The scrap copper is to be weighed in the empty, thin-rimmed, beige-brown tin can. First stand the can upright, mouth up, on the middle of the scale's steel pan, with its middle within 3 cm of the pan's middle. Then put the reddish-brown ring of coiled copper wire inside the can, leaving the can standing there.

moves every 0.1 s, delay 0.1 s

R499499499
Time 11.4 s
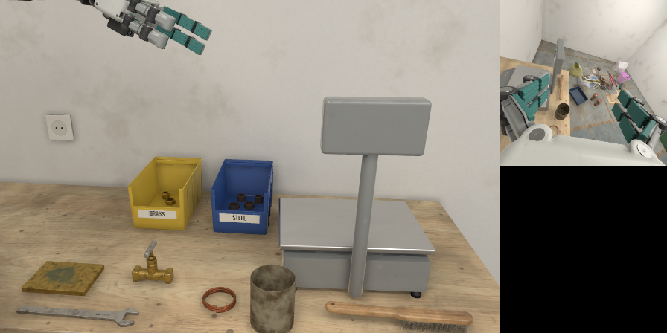C521 R475512426584541464469483407120e383445342

R503506496502500501500
R509517490504500504500
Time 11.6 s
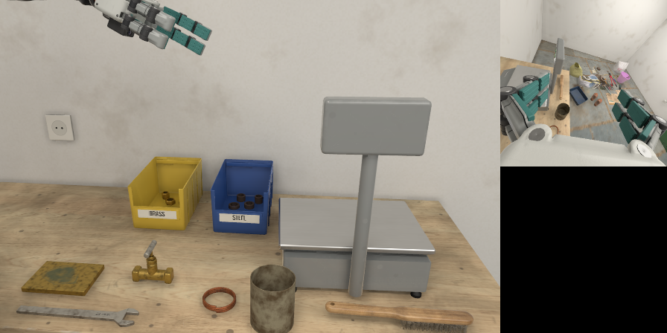C521 R476513426584542465469483406120e383445343

R515529484505500506500
R519537482507500508500
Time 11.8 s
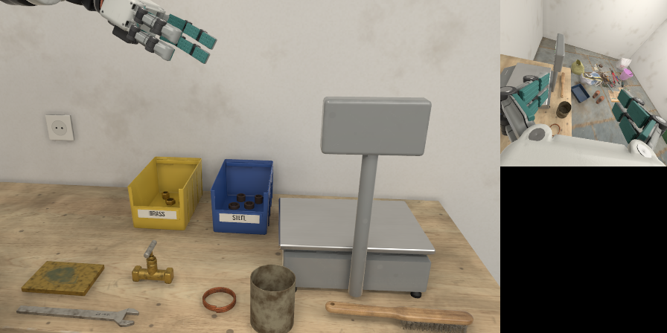C521 R480519422582547466470485406120e383445342

R521541481508501509500
R521542481509501509500
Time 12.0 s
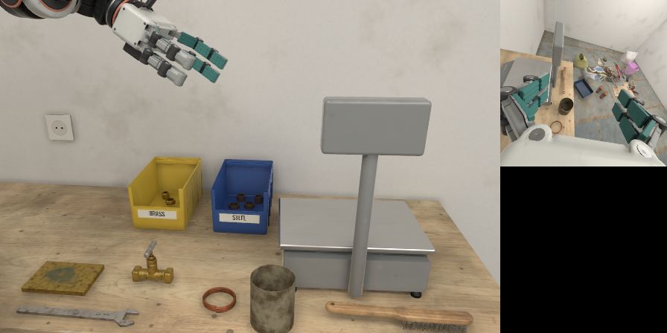C521 R485529418578554469470489405120e383445344

R521543482509500509500
R520543482508501510500
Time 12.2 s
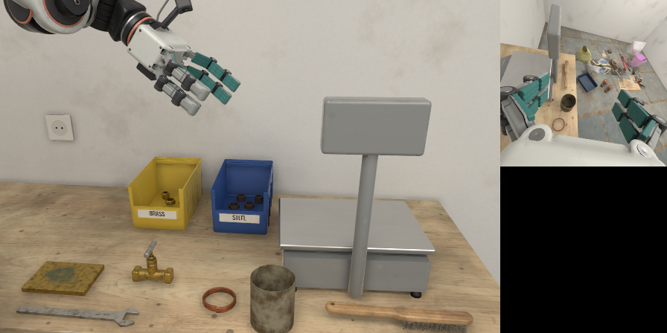C521 R491541414573563473470494405120e385445346

R520543483508501510500
R519544485508502509500
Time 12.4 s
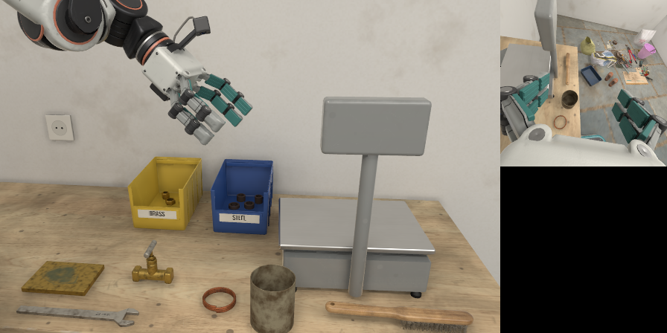C521 R496552410568569476469497405120e388445349

R518545486508503508500
R517546488508503508500
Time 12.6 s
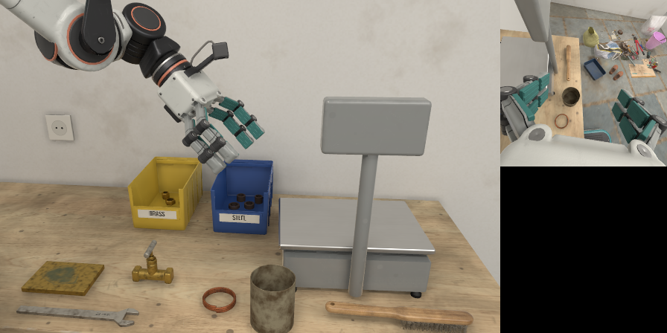C521 R500562407563574478467501406120e393446354

R514547491506504508500
R511548496505505506500
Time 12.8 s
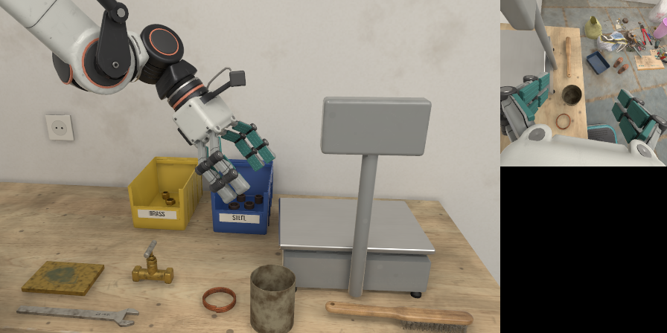C521 R503571406559578480465502407120e401448359

R506548502503507504500
R502548507501509503500
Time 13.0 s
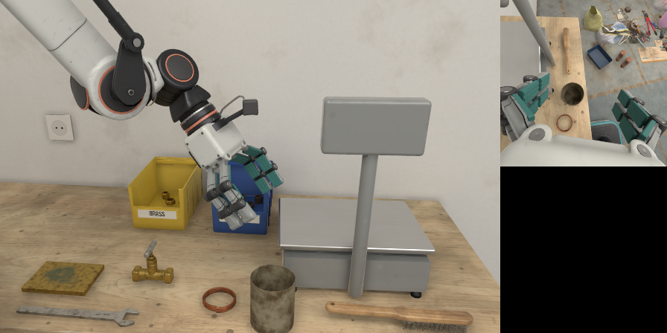C521 R505582406556580479460504409120e410452367

R498548512499509502500
R496547514498509502500
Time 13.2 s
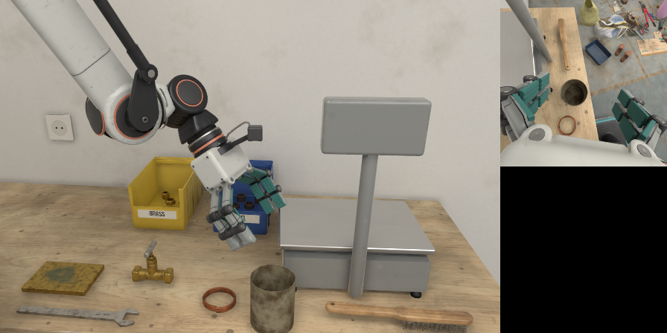C521 R505596410553580473452502412120e419457377

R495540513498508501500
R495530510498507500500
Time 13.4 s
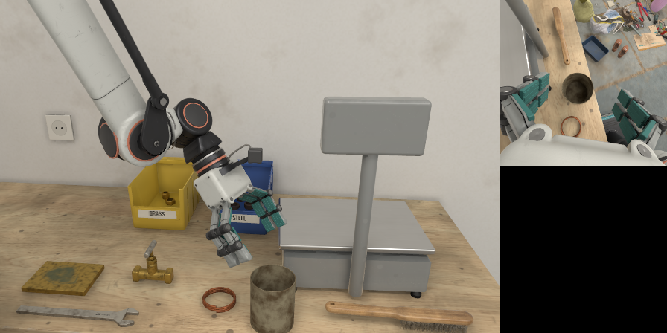C521 R504605413551580469447501415120e425464385

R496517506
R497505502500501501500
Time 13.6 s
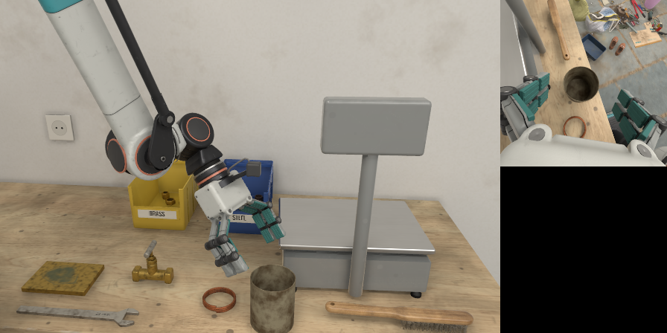C521 R504608414551579467445500416120e428468390

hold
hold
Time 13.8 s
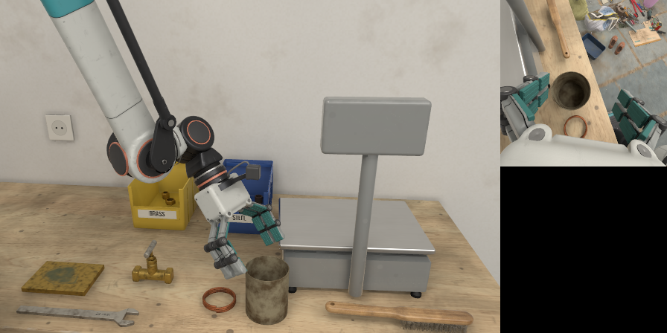C521 R503608414550580467445500417120e428468390

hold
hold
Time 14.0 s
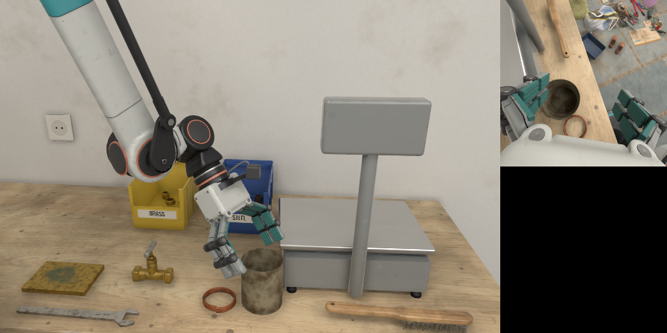C521 R504608414550580467445500416120e428468390

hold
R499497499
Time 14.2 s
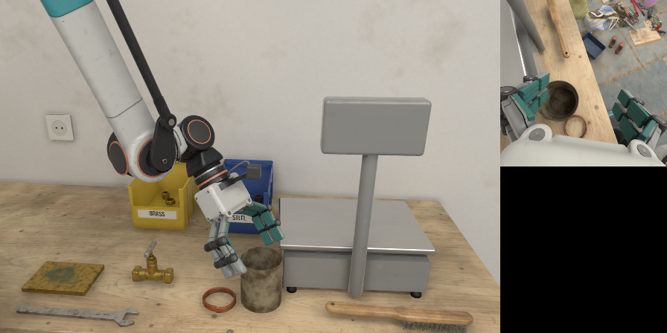C521 R504608414550580467445500416120e428468390

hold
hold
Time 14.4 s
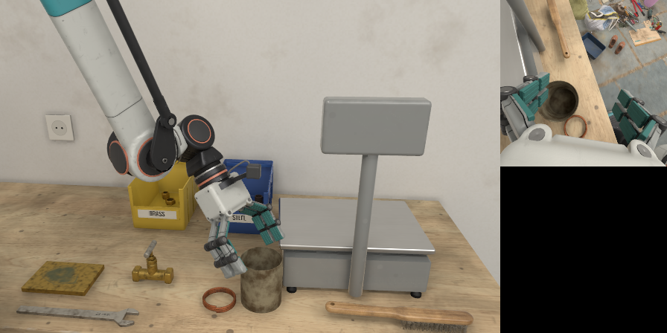C521 R504607414550580467445500416120e428468390

R499498500500499500500
R500499503500493501500
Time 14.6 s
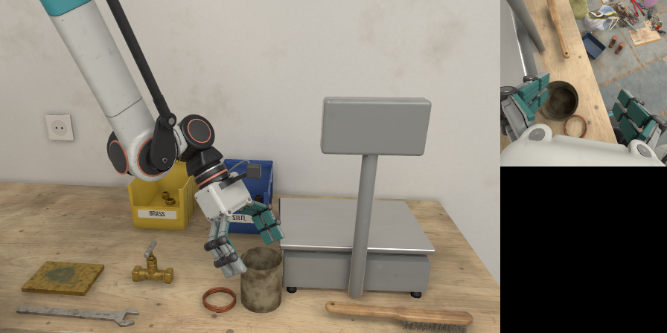C521 R504607415551580468447500415120e428468390

R500500506501486502500
R500500507501483503500
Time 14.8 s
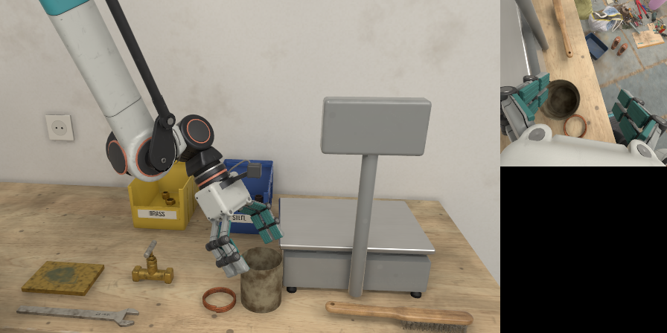C521 R504608416552581473455500411120e428467389

R500500508501483503500
R500500509501483503500
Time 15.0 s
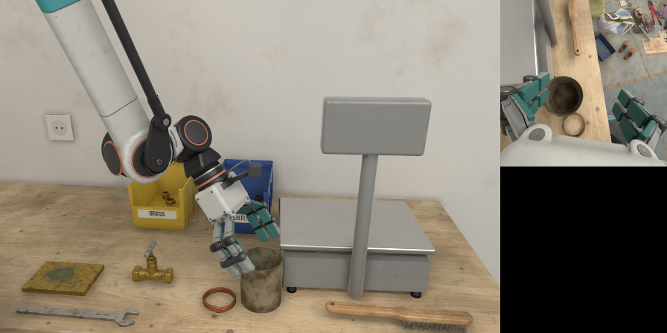C521 R504608418553582480467499406120e427466387

R500500509501482503500
R500500508501482503500
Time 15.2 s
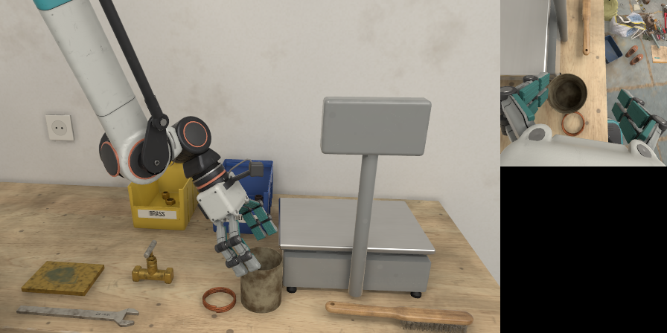C521 R505609421553584490484498401120e427465386

R500500507501483503500
R499501508501483503500
